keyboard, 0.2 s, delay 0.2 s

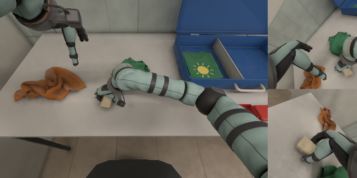R -124 481 257, 0 100 0, -98 0 20, 54, tips 13 5 105, 18 72 106, 4 72 106. L -146 206 267, 0 100 0, 0 0 -100, 81, tips 13 10 103, 18 -89 104, 3 -90 105. Base. Head 0 44. Camera 497, 0 83 55, 100 0 0

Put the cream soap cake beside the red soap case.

R> f1 x27 thumb 1 7 -1 index 0 -7 -1 middle 0 -3 -1
